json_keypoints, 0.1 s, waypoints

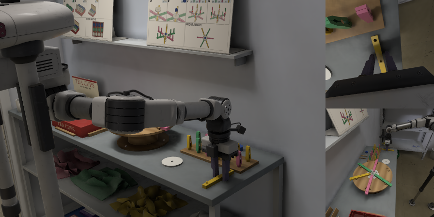R 594 -356 16, 1 0 -100, -3 -100 0, 30. Base. Camera -351 -1126 642, 65 70 -31, 71 -70 -7
{"arm": {"points": [593.0, -355.9, 135.8, 594.5, -331.3, 15.7, 592.8, -381.1, 15.8]}, "base": [0.0, 0.0, 0.000]}

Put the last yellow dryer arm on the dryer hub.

{"arm": {"points": [592.8, -355.5, 135.9, 593.9, -346.2, 15.8, 593.3, -366.2, 15.9]}, "base": [-0.2, 0.0, 0.000]}
